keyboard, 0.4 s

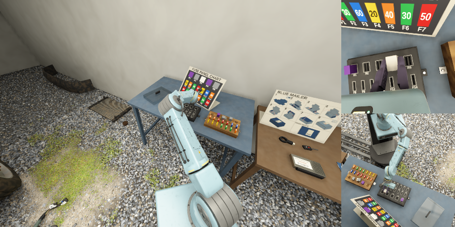R 216 607 803, 34 73 60, 87 0 -50, 20. Base. Head -11 43. Camera 713, 0 68 73, 100 0 0

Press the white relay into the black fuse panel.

> a46 f17 w27 x20
